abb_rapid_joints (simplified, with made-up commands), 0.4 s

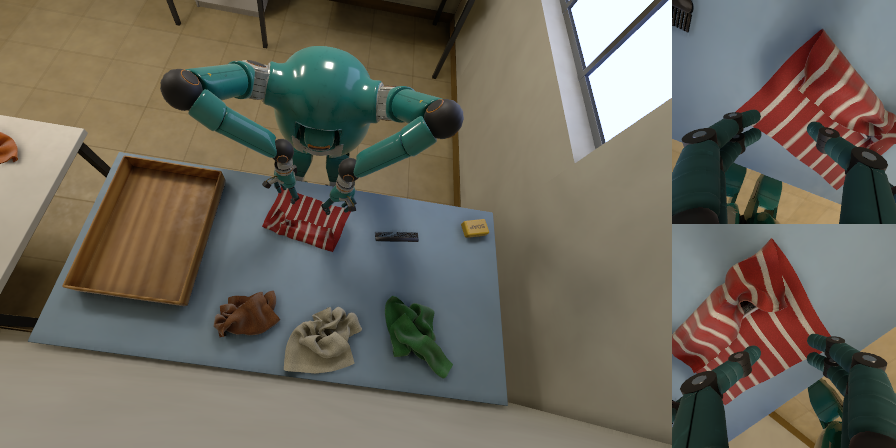R joints 147 52 -120 136 -85 48 57, 350 -80 90, 11 4 -99, -68 -72 -11, 51, tips 0 -35 145, 12 33 146, -12 33 146. L joints 156 52 -135 134 -81 37 33, 377 110 87, 12 -5 -99, 48 -87 10, 51, tips 0 35 145, 12 -34 147, -12 -33 147. Torso joints 412. Base. Camera 864 63 1117, -38 5 -92, -12 99 10
T_ROB_R: MoveAbsJ [147.5,52.3,-119.7,136.0,-85.5,48.1,57.2], v10, fine, tool0;
T_ROB_R: g_MoveTo 51.1;
T_ROB_R: Set_thumb [0.0,-34.7,145.4];
T_ROB_R: Set_index [11.5,33.4,146.4];
T_ROB_R: Set_middle [-11.5,33.5,146.5];
T_ROB_L: MoveAbsJ [155.6,52.2,-134.6,133.7,-81.4,37.3,32.5], v10, fine, tool0;
T_ROB_L: g_MoveTo 51.0;
T_ROB_L: Set_thumb [0.0,34.6,145.4];
T_ROB_L: Set_index [11.5,-33.6,146.8];
T_ROB_L: Set_middle [-11.5,-33.3,147.1];
Set_torso [411.9];
Set_base [0.0,0.0,0.0];

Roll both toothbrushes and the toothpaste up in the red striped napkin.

T_ROB_R: MoveAbsJ [146.4,52.6,-118.6,137.1,-82.4,48.9,41.3], v50, fine, tool0;
T_ROB_R: g_MoveTo 51.5;
T_ROB_R: Set_thumb [0.0,-35.0,145.5];
T_ROB_R: Set_index [11.5,33.7,146.4];
T_ROB_R: Set_middle [-11.5,33.8,146.5];
T_ROB_L: MoveAbsJ [148.9,59.0,-127.9,135.1,-81.8,45.4,14.6], v80, fine, tool0;
T_ROB_L: g_MoveTo 51.1;
T_ROB_L: Set_thumb [0.0,34.9,145.4];
T_ROB_L: Set_middle [-11.5,-33.4,147.0];
